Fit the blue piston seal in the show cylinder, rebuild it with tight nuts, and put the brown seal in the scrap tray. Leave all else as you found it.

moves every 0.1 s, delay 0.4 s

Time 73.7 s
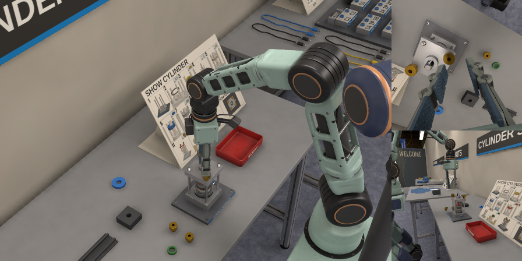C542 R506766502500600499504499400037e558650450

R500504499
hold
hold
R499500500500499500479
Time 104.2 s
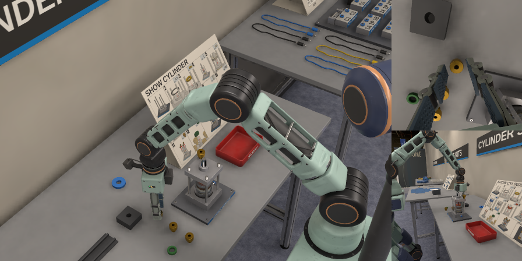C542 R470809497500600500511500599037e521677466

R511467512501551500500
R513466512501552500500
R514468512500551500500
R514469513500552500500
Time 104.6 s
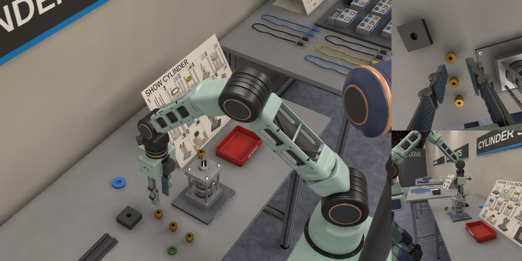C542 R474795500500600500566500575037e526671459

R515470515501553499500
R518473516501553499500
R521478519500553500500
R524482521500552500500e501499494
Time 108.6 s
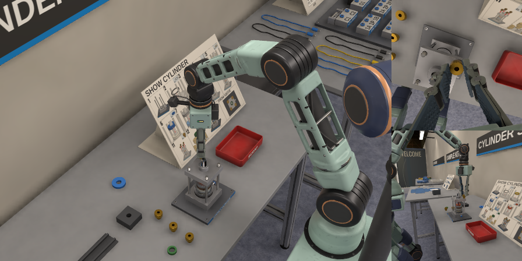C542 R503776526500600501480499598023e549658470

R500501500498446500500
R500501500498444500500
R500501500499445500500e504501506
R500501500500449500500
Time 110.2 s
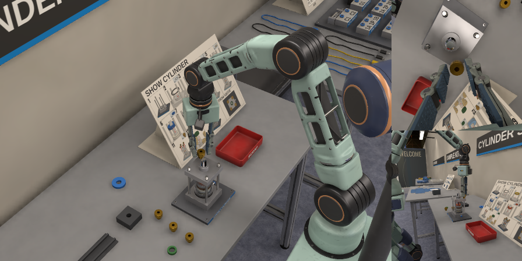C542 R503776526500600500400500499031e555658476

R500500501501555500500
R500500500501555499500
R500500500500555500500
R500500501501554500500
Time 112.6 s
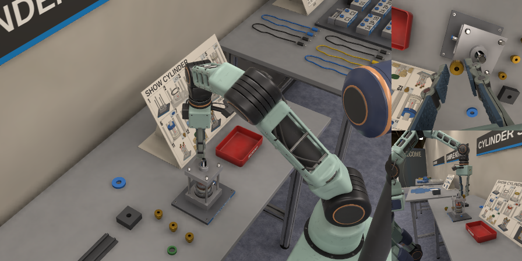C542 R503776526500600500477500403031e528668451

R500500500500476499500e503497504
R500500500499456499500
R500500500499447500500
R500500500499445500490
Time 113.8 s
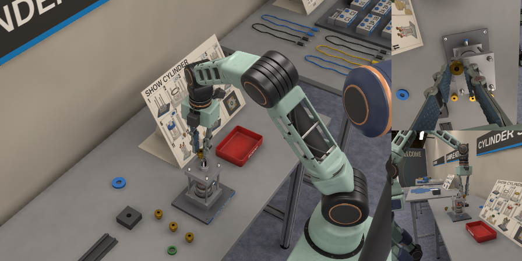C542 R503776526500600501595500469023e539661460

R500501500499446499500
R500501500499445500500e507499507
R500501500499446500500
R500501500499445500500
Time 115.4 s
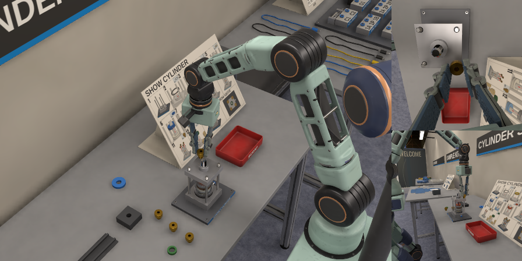C542 R503775526500600500401500513023e555658476

hold
hold
R500501500500500500510
R500501500500504500508
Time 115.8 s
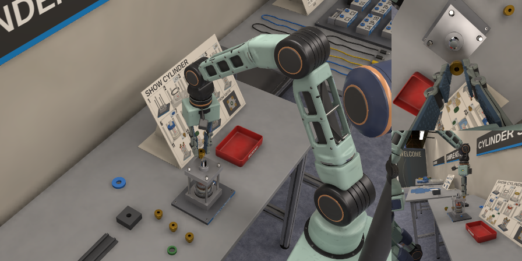C542 R503775526500600500406500465023e557658478

R500500500500524500500
R500500500500545500500
R499500500500554500500
R500500500500555499500
R500500500501555499500
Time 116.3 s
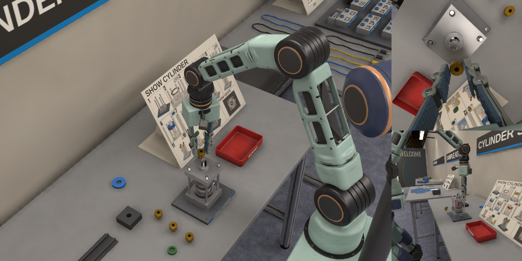C542 R503776526500600500404500471031e556658477

R500500500501554500500
R500500500501555500500
R500500500500554500500
R499500500500554500500
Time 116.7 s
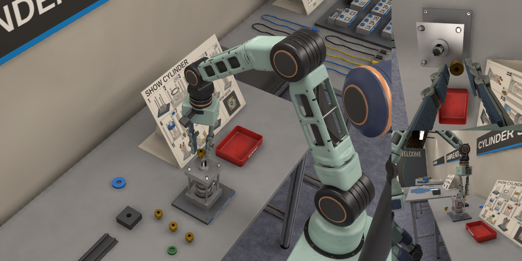C542 R503776526500600500412500548031e553658474

R500500501501554500500
R500500500501554500500e489502489
R500500500500555500500
R499500500500555500500
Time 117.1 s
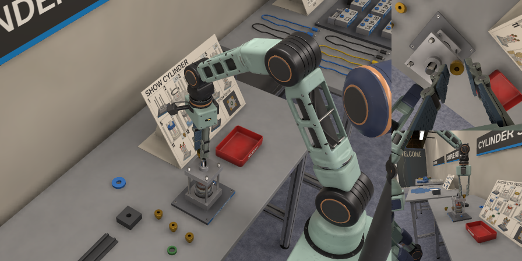C542 R503776526500600500467500594031e551658472

R500500500501555500500
R501500500501555499500
R500500500500554500500
R500500500501555500500
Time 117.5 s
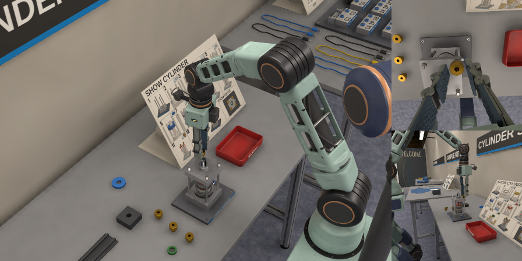C542 R503776526499600500547500588031e546659467

R501500500501555500500
R500500500501555500500
R500500500501554500500e486507488
R500500500501554500500
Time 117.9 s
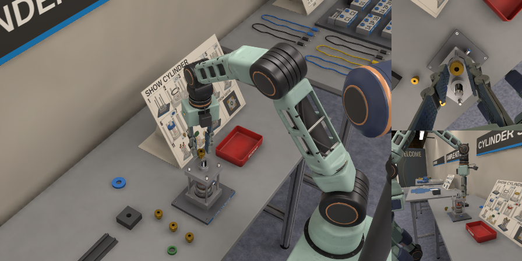C542 R503776526500600500597500525031e542660464

R500500500501555501500
R500500500501555501500
R500500499500551500500
R499500499500532500500
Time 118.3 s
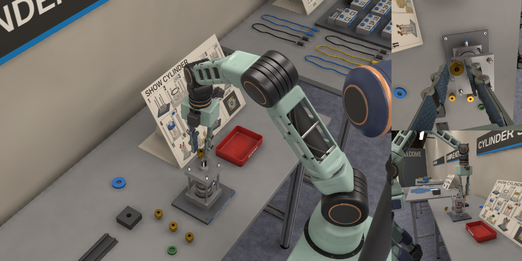C542 R503776526500600500577500437031e535663458

R500500500500512500485
hold
R500500501500495500500
R500500500500476500500
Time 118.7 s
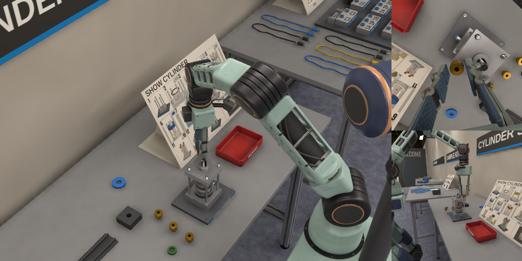C542 R503776526500600500512500401031e531666454

R500500500500456500500e509493508
R500500500499446500500
R500500500499444499490
R500500500499446499500
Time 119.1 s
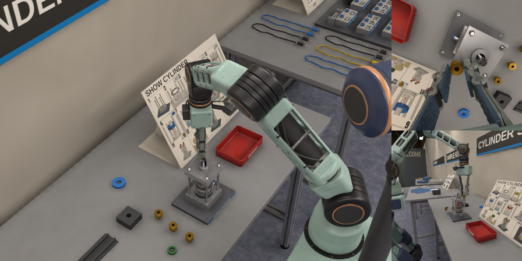C542 R503776526500600500510500401024e531666454

R500500500498445499500
R500500500498446499500
R500500500499446499500
R500500500499446500500
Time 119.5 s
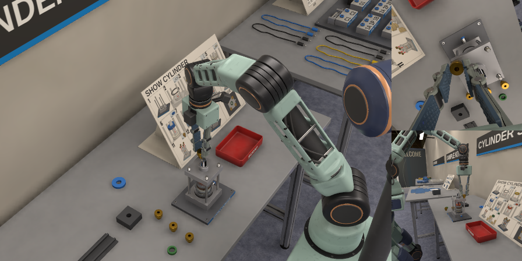C542 R503776526500600501581500442024e537662459

R500501500499445500500
R500501500499446499500e507499507
R500501500499444500500
R500501500499446500500
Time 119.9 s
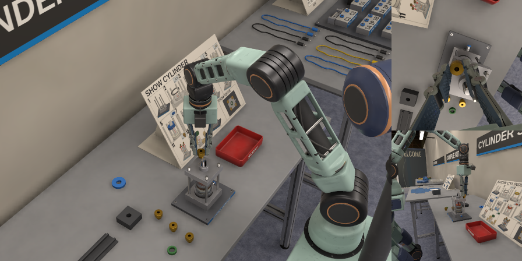C542 R503776526500600501600500509023e542660463

R500501500499445500500
R500501500499445500500
R500501500499446500500
R500501500499445500500
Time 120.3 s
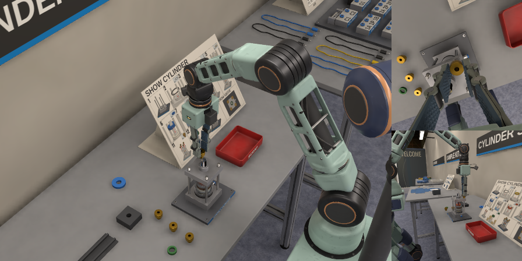C542 R503775526500600501551500586023e547658468

R500501500499446500500
R500501500499445499500e504500507
R500501500499444499500
R500501500499445500500
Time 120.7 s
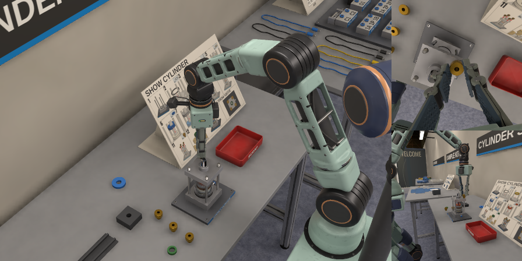C542 R503775526499600501471499596023e551658472

R500501500499445500500
R500501500499446500500
R500500500499450500500
R500500500499468500500
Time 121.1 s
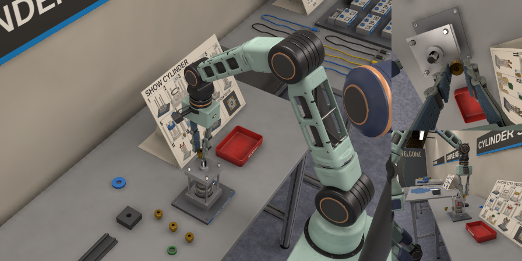C542 R503775526500600501410499543023e554657475

R500501500500489500500
hold
R500501500500500500500
R500501500500500500510
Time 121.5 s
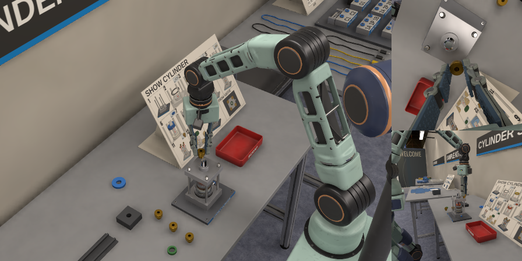C542 R503775526500600500405500469023e557658478

R500501500500500500507
R500500500500504500500
R500500500500524500500
R500500500500544500500
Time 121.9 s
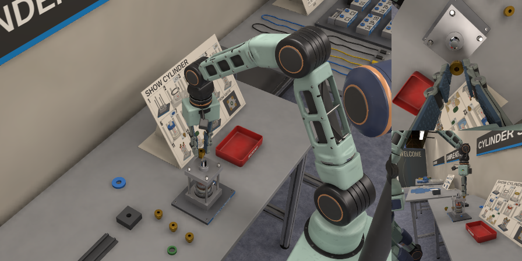C542 R503775526500600500407500464023e557658478

R500500500500554499500
R500500500501554499500e490500489
R500500500501554500500
R499500500501555500500
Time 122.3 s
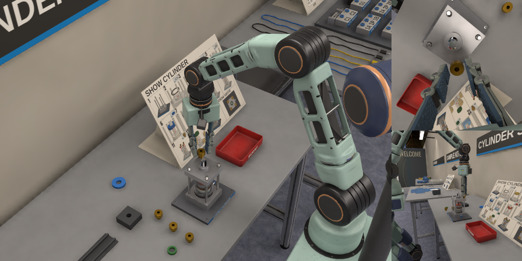C542 R503775526500600500402500479031e556658478

R500500501501555500500
R500500500500555500500
R500500500500555500500
R500500501501555499500
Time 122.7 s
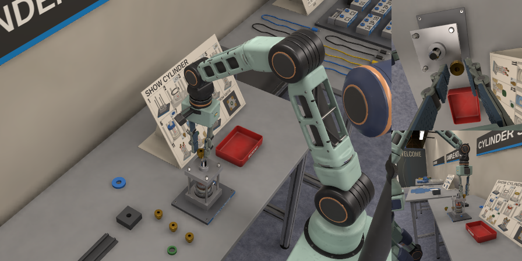C542 R503775526500600500424500565031e552658473

R500500500501555499500
R500499500501555500500
R500500500500554500500
R500500500500555500500e488503490
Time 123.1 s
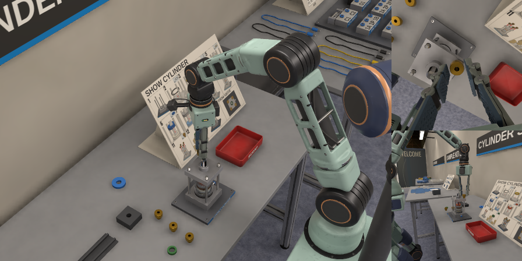C542 R503776527500600500496500600031e549658470

R500500500501555500500
R500500499501554500500
R500500500501554500500
R500500500501555500500
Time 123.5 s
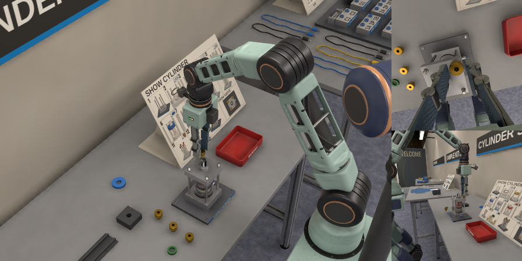C542 R503775527500600500564500577031e546659467

R500500500501555500500
R500500500501555500500
R500500500501554500500
R500500500501554501500e486509487
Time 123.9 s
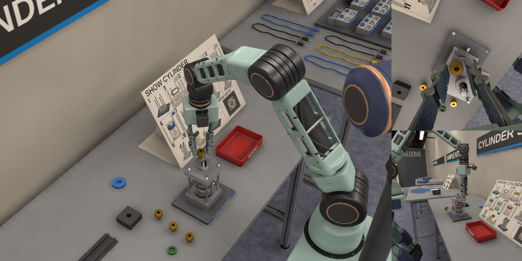C542 R503776526500600500600500504031e541660463

R501500500501555501500
R500500500501551500500
R500500500500531500500
R499500500500511500485
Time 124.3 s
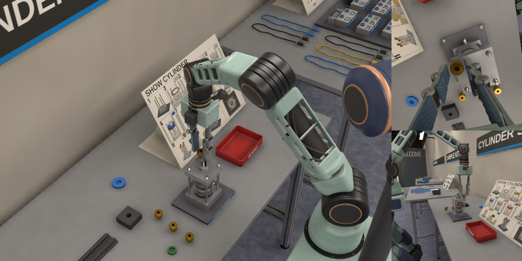C542 R503776526500600500563500422031e534664457

R500500500
R500500500500495500500
R500501500500476500500
R500501500499456500500
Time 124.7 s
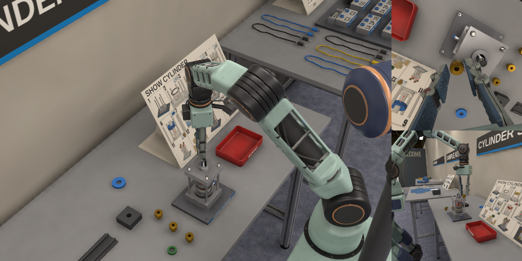C542 R503776526500600500508500400031e530666453

R500501500499446499500
R500501500499445499500
R500501500499445500500
R500501500498446500500
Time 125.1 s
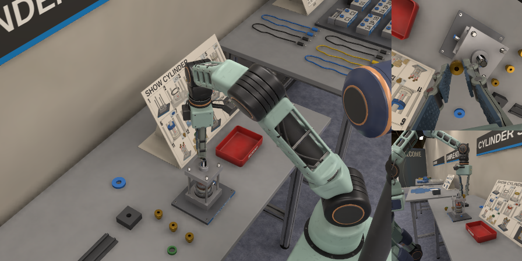C542 R503776526500600500531500405024e533664456

R500501501498445500500e510496510
R500501501499444500500
R500501501499446500500
R500501501499445500490
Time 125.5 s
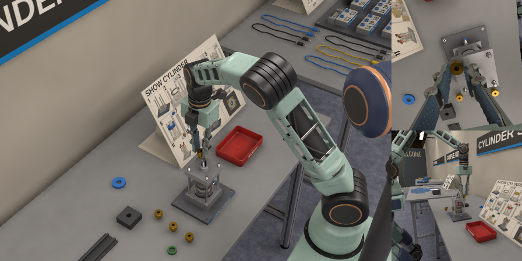C542 R503775526500600501586500450024e538662459

R500501500500445500500
R500501500500445500500
R500501500499445500500
R500501500499446499500
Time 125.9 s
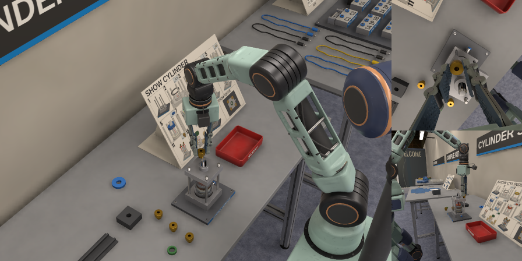C542 R503775526500600500595500530023e543660464

R500501500499445500500
R500501500499445500500e505499507
R500501500499444500500
R500501500499445500500
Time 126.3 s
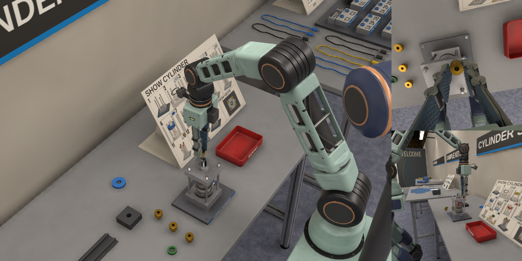C542 R503775526500600500532500595023e548658469

R500501500499446500500
R500501500499446500500
R500501500499446500500
R500501500499445500500
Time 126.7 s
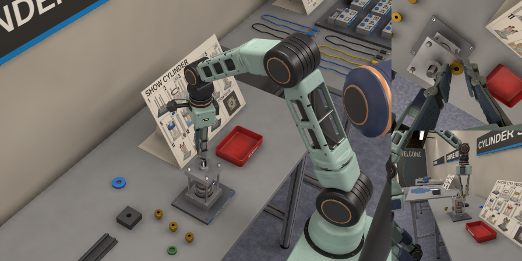C542 R503775526500600501461499592023e551658471

R500501500499444500500
R500501500499449500500
R500501500499468500500
hold
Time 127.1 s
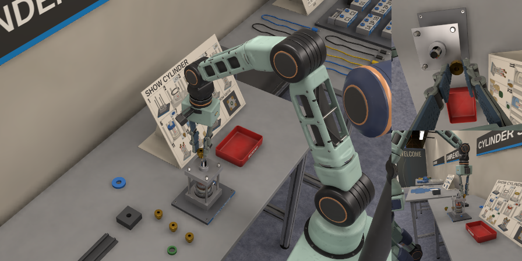C542 R503775526500600500403499523023e555657476

R500501499500498500500
hold
R500501500500500500510
R500501500500501500507
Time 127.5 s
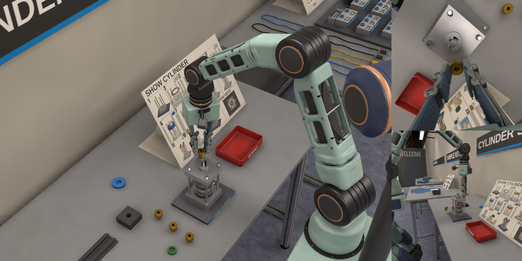C542 R503775527500600500406500465023e557658478

R500501500500505500500
R500500500500524500500
R500500500500543500500e491500491
R500500500500552499500
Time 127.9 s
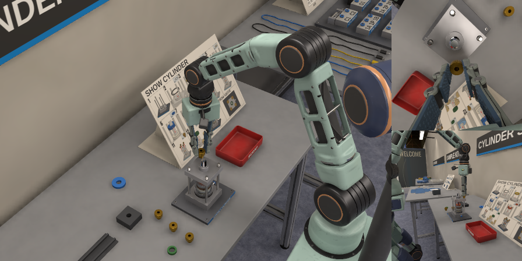C542 R503775526500600500407500464026e557658478

R499500500501554499500
R500500501501555500500
R500500500501556500500
R500500500500555500500
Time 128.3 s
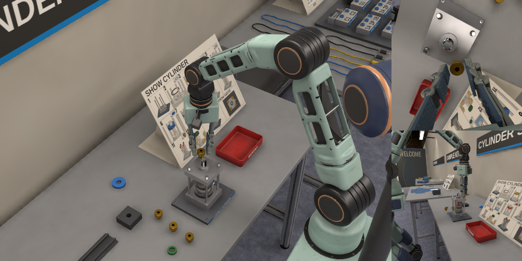C542 R503775526500600500400500508030e554658475

R500500500500554500500
R500500500501555500500
R500500500501554499500
R500500500500555499500
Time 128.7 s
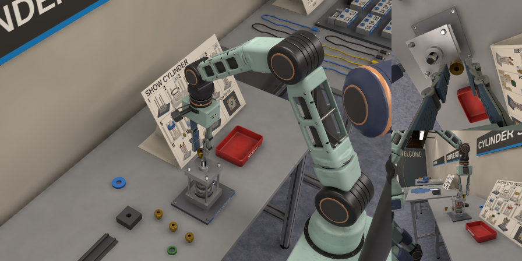C542 R503775526500600500439500580030e551658472

R500500500500555500500
R500500500501554500500
R500500500501554500500
R500500500501554500500
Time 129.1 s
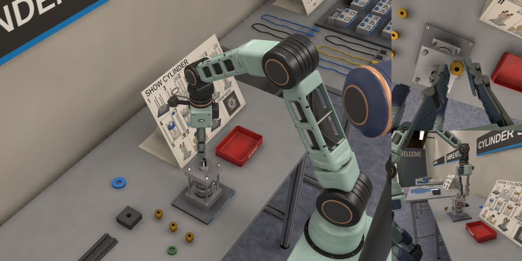C542 R503775526500600500518500598030e548658469

R500500500501555500500e488504489
R500500500501555500500
R500500500501556500500
R500500500501554500500
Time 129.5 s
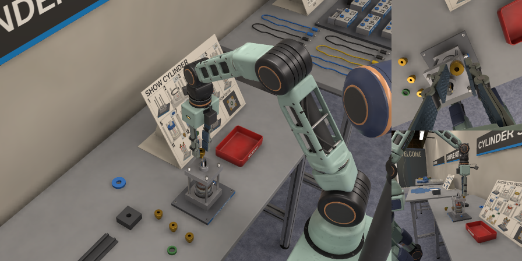C542 R503775526500600500578500562030e545659466

R500499500501555501500
R500500500501554501500
R500500500500554500500e484509488
R500500500500555500500
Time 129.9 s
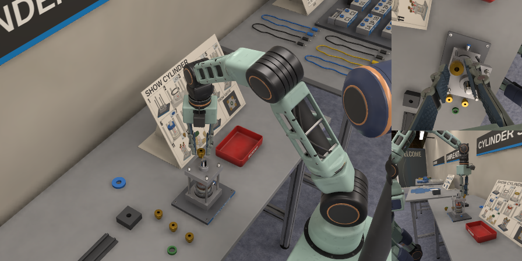C542 R503775526501600500596500473030e539661460

R499500500501552500500
R500500499501532500500
R500500500500511500485
R501501500500501500500
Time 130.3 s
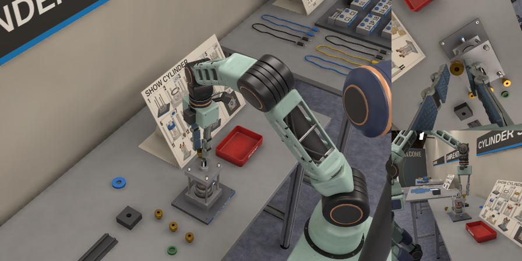C542 R503775527500600500545500411030e533665455

R500500500500496500500
R500500500500476500500
R500500500499456500500
R500500500499448500500
